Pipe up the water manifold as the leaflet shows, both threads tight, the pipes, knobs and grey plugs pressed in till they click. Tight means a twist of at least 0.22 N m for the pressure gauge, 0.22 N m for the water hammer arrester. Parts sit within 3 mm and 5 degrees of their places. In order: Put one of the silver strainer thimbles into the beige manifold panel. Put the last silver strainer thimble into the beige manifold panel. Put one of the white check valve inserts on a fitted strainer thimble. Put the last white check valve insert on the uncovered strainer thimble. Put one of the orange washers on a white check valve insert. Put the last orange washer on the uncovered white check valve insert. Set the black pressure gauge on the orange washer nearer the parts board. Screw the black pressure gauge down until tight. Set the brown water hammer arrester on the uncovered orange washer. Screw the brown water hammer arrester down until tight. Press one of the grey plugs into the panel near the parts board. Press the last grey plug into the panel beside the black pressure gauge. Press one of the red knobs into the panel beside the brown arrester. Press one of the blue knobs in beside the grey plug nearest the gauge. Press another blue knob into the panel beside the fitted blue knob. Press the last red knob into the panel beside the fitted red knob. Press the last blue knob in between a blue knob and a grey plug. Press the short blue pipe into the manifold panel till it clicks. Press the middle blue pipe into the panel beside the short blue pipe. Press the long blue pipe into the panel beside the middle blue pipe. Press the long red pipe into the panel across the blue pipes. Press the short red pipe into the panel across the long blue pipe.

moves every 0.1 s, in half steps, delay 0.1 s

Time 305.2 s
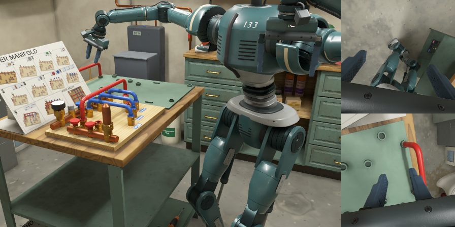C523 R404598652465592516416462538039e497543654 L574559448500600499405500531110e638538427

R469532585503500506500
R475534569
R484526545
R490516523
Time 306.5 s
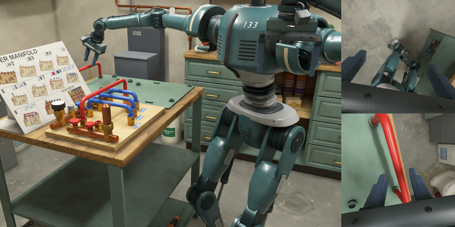C523 R395607674461590518417457536039e490549650 L574559448500600499405500531110e638538427

R485536508
R486534506
R487524505501500501500
R492514503
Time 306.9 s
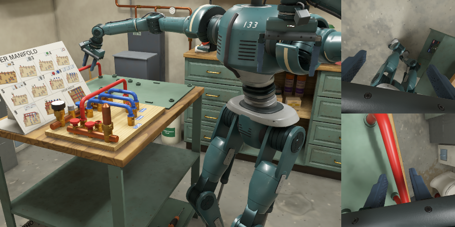C523 R392615676460590518417456535039e486554646 L574559448500600499405500531110e638538427

R497506503
hold
hold
R500500500500500500468
hold
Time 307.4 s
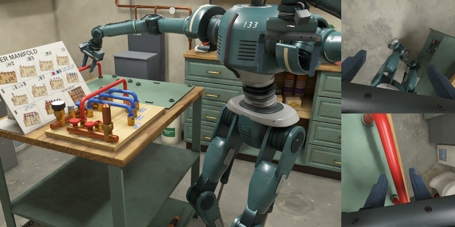C523 R391616676460590518418456535039e484555645 L574559448500600499405500531110e638538427

hold
hold
hold
hold
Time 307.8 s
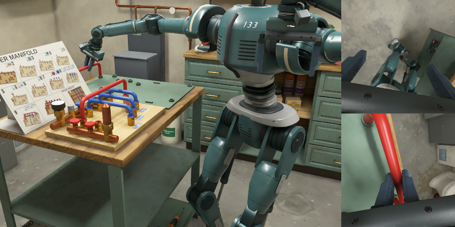C523 R391616676460590518418456535015e484555645 L574559448500600499405500531110e638538427

hold
hold
R500488500
R501470499
R504442493
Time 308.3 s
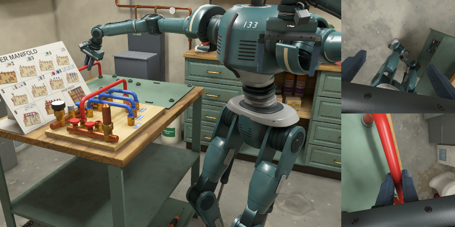C523 R391614676460590519417456535014e484555645 L574559448500600499405500531110e638538427

R505418486
R510404474
R514400464
R521402454
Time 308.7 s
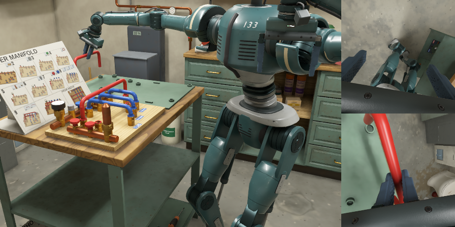C523 R393597672460590519418456535014e488550649 L574559448500600499405500531110e638538427

R524410444
R528426431
R534444418
R540464406
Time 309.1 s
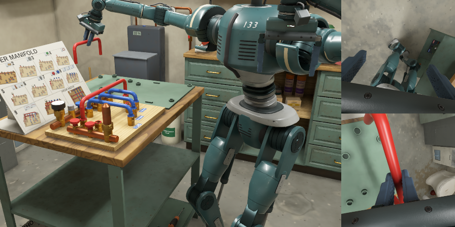C523 R399579658460590519418456535014e493546652 L574559448500600499405500531110e637538427

R542482400e513498509
R542494398499502499500
R542500398
R543504396
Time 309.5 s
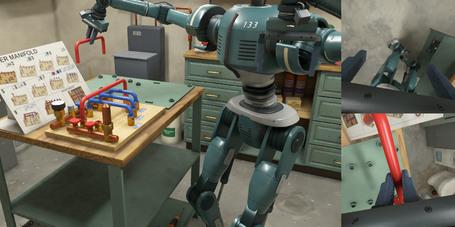C523 R407574637460589519418455537014e496544654 L574559448500600499405500531110e637538427

R543504396
R542504395
R543504396
R543502396
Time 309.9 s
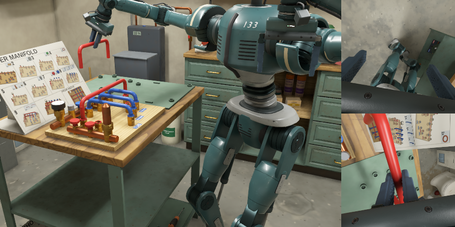C523 R417575615460589519418455537014e493546652 L574559448500600499405500531110e637538427

R542502398
R543502396499500499500
R541502399
R539500403
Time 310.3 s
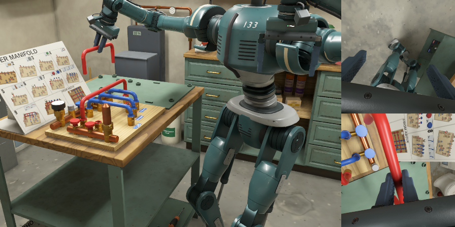C523 R426575592460590519418456537014e484551644 L574559448500600499405500531110e638538427

R538502408e450512439
R538502408e456484441
R542504403e459468438 Le500502500
R542516403e460476434
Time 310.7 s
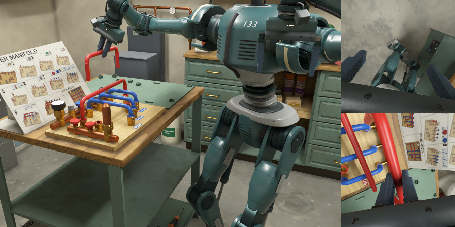C523 R434575572460590519418456537014e472554631 L574559448500600499405500531110e638538427

R540532406e464490429
R537552412499500499500e471490433 Le501498501
R533566422e479486443 Le501500501
R527574438e485490451
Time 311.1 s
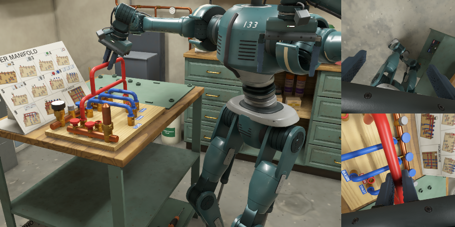C523 R442584552460590519418456537014e465550616 L574559448500600499405500531110e638537427

R522578449499500499500e488502457
R515562465e490518466
R510542477e495518479
R505520488
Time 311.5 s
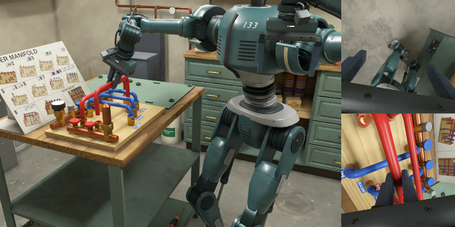C523 R446598542460590519418456537014e462551606 L574559448500600499405500531110e638538427

hold
hold
hold
R500502500
R499506499
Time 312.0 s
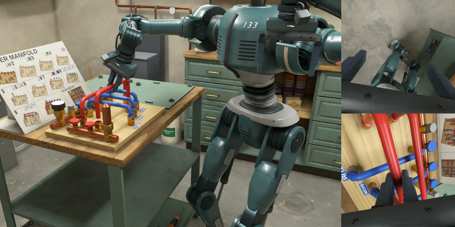C523 R447600541460590518418456537014e462552605 L574559448500600499405500531110e638538427

R496508499
R496510499501500501500
R497510500
R500512500
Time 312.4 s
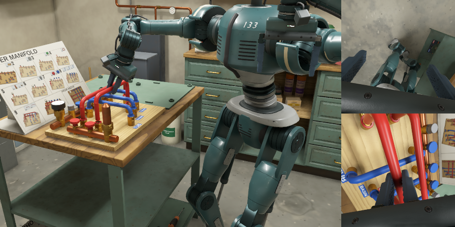C523 R446602541460590519418456537014e462552605 L574559448500600499405500531110e638538427

R500512500
R500510500
R500510500
R500512500
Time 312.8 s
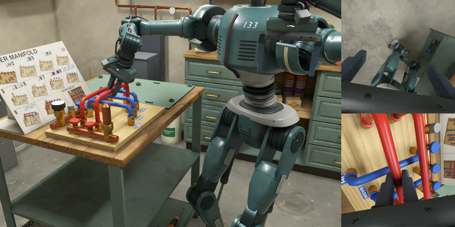C523 R446604541460590519418456537014e462553605 L574559448500600499405500531110e638538427

R500512500
R500510500
R500510500
R500512500
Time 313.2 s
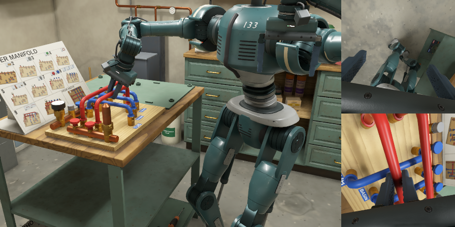C523 R446607541460590519418456537014e462554605 L574559448500600499405500531110e638538427

R500512500
R500514500
R500518500
R500522500
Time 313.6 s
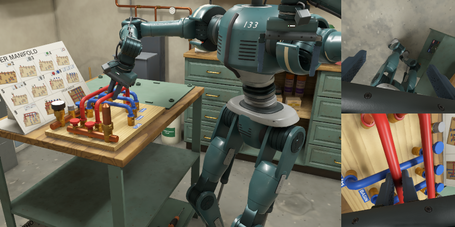C523 R446608541459589519419455537014e462555604 L574559448500600499405500531110e638537427

R500528500
R500532500
R499500499500500497500
hold
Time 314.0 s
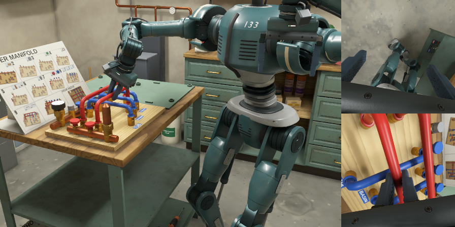C523 R446608541458589519419454537014e462555604 L575559448499600499405500531110e638537427

hold
hold
hold
hold
R500498497
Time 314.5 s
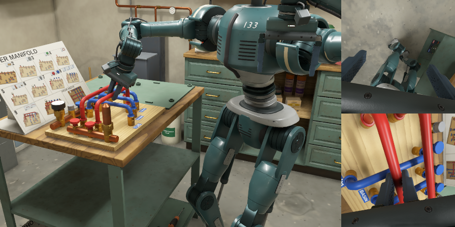C523 R446608541459589519419455537014e462555604 L574558448500600499405500531110e638538427

R500496497
R500496497499500499500
hold
hold
R500500500500500500500
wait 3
R500500500500500500510
hold
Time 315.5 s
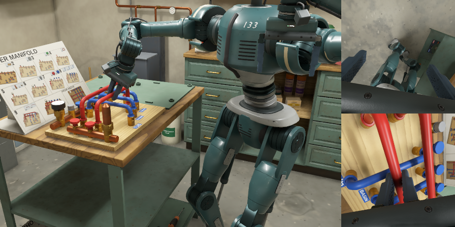C523 R446608541460589519419455537014e462555605 L574559448500600499405500531110e638537427

hold
hold
R501496499
R506486497
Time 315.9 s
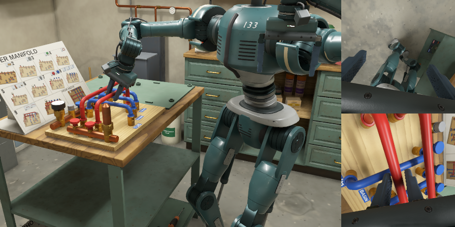C523 R446608541460589519419455537024e462555605 L574559448500600499405500531110e638538427

R513470495
R521452495
R531436501e500458497 Le500500500
R538426515e503432511
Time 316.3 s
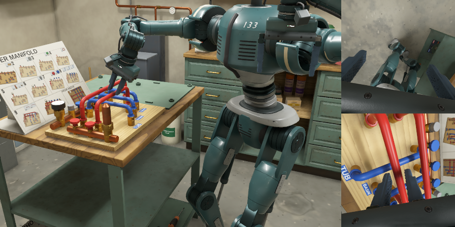C523 R450600540460590519419455537024e461553603 L574559448500600499405500531110e638538427

R538424529e511424521
R537434537e516432530
R528450534e517446529
R518466525e512466522
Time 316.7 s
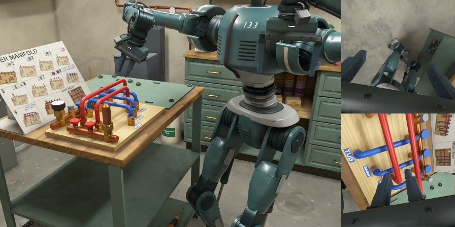C523 R458585546459590519419455538024e463538608 L574559448500600499405500531110e638538427

R512480514e508480512
hold
hold
R499500501
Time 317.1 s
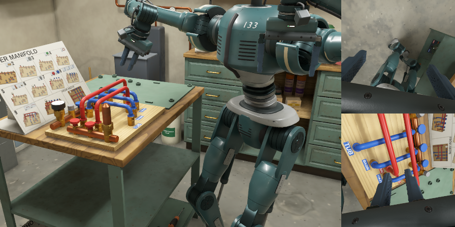C523 R460581548460590519419456538024e465533611 L574559448500600499405500531110e638538427

hold
R500500500
hold
hold
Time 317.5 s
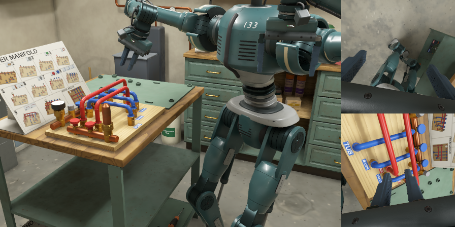C523 R460581549460590519419456538024e465533611 L574559448500600499405500531110e638538427

hold
hold
hold
hold
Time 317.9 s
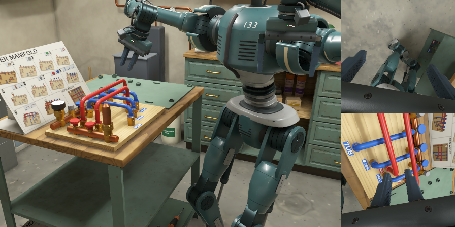C523 R460581548460590519419456538024e465533611 L574559448500600499405500531110e638538427

hold
hold
hold
hold
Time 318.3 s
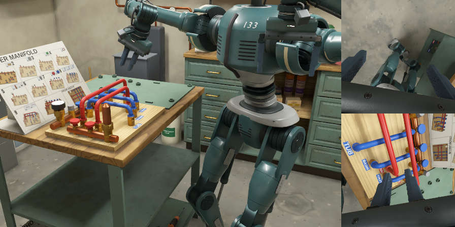C523 R460581548460590519419456538024e465533611 L574559448500600499405500531110e638538427

done
